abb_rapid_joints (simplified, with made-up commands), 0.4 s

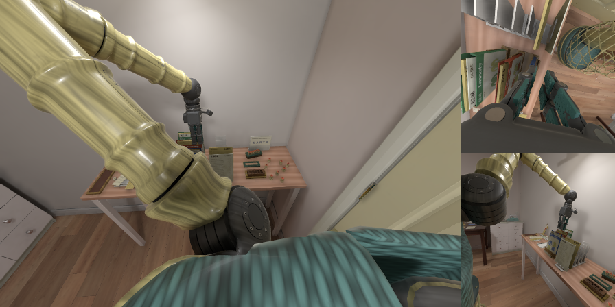R joints 136 10 -79 122 49 -62 59, 273 -683 269, -3 17 -99, -15 97 17, 18. Torso joints 637. Head -85 41. Camera 58 -84 713, 7 -75 -66, -100 -9 0
MoveAbsJ [135.5,9.9,-79.4,122.0,48.6,-62.2,58.6], v10, fine, tool0;
g_MoveTo 18.0;
Set_torso [636.7];
Set_head [-84.9,41.0];

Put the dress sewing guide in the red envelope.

MoveAbsJ [138.6,15.8,-83.8,126.9,47.9,-56.0,49.2], v300, fine, tool0;
Set_torso [638.0];
Set_head [-84.8,41.0];
